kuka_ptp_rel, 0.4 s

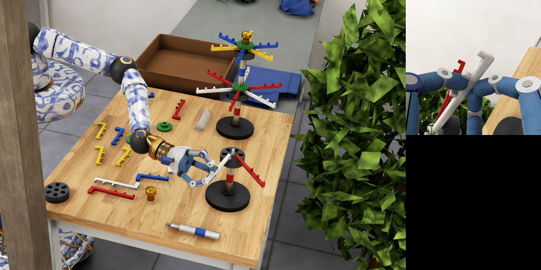R joints -16 103 -80 78 -162 49 78, 793 -283 161, 96 -27 -5, -4 4 -100, 5, tips 0 -16 133, 5 6 131, -7 6 131. Torso joints 588. Base. Camera 1036 -1544 1132, -19 82 -55, 96 27 7

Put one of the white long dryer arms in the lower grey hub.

PTP_REL {A1 -0.28, A2 13.50, A3 -20.12, A4 1.01, A5 -1.85, A6 -4.81, A7 21.99}
GRIP(0.0)
SET_base({forward 0.0, left -0.1, turn_left 0.08})
